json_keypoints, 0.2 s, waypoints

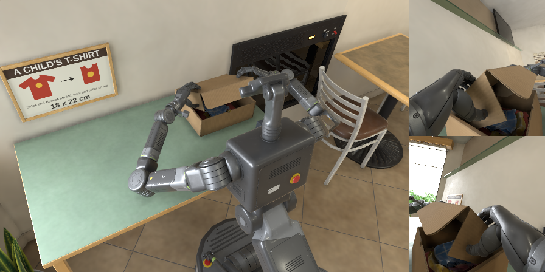R 530 -251 182, 19 84 -51, 57 33 75, 63, tips 14 8 125, 21 86 125, 4 86 125, -13 84 122, -28 82 109. L 538 9 181, 14 -85 -51, -56 36 -75, 67, tips 14 -6 124, 21 -88 126, 4 -88 125, -13 -87 122, -26 -84 111. Base. Camera -514 648 1157, 59 -39 -71, -51 -86 4
{"right": {"points": [507.6, -351.5, 242.6, 506.2, -264.2, 150.3, 554.0, -237.0, 213.0], "thumb": [14.3, 7.5, 124.7], "index": [21.1, 85.8, 125.2], "middle": [3.7, 85.9, 125.4], "ring": [-12.6, 84.2, 121.5], "little": [-27.5, 82.4, 109.3]}, "left": {"points": [521.0, 111.0, 242.3, 514.0, 24.8, 148.4, 562.2, -6.3, 213.5], "thumb": [13.9, -6.1, 124.3], "index": [20.8, -87.8, 125.6], "middle": [4.0, -87.9, 125.2], "ring": [-12.8, -87.4, 122.0], "little": [-26.1, -84.1, 110.6]}, "base": [0.0, 0.0, 0.000]}

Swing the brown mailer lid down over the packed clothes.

{"right": {"points": [507.0, -350.7, 241.0, 506.2, -263.2, 149.3, 553.1, -236.6, 210.7], "thumb": [16.2, 8.3, 124.7], "index": [21.0, 84.0, 125.1], "middle": [3.7, 84.2, 125.3], "ring": [-12.6, 84.1, 121.5], "little": [-27.8, 83.0, 109.1]}, "left": {"points": [520.6, 110.6, 240.9, 514.2, 24.5, 147.1, 561.7, -6.6, 212.1], "thumb": [14.9, -6.3, 125.3], "index": [20.7, -88.1, 125.6], "middle": [4.1, -88.0, 125.1], "ring": [-12.8, -87.2, 122.0], "little": [-25.9, -84.9, 110.8]}, "base": [-0.1, 0.1, 0.000]}
